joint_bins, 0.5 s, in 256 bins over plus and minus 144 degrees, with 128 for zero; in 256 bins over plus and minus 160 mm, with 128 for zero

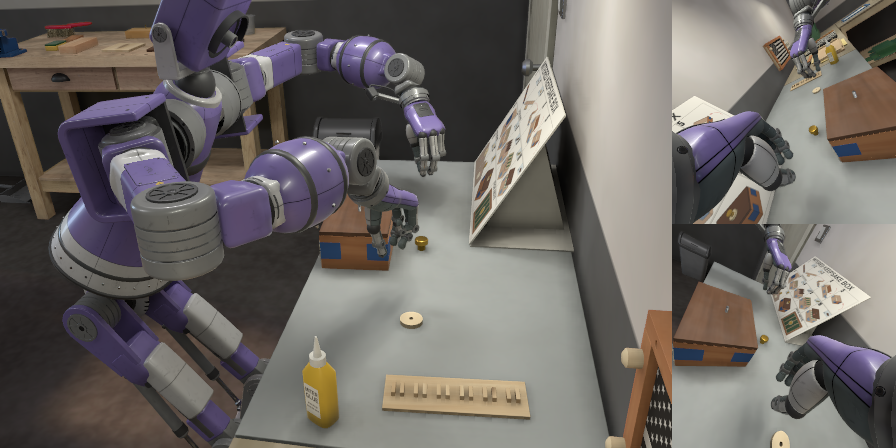R joints 126 59 -97 125 85 -49 12, 449 -93 971, 1 2 -100, 55 83 2, 24, tips 15 27 125, 23 65 125, 6 67 125, -10 40 66. L joints 127 78 -101 110 119 -47 -40, 477 239 973, 8 -15 -99, -49 85 -17, 14, tips 15 -32 125, 24 -61 125, 7 -61 125, -10 -40 66. Torso joints 396. Base. Camera 587 -1032 1507, -21 86 -46, 98 21 -6

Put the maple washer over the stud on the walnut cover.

122 130 125 117 135 133 107 121 128 125 128 128 133 128 128 131 128 128 128 128 128 128 128 128 128 128 128 37 128 128 128 128 128 128 128 128 128 128 128 128 127 128 128 128
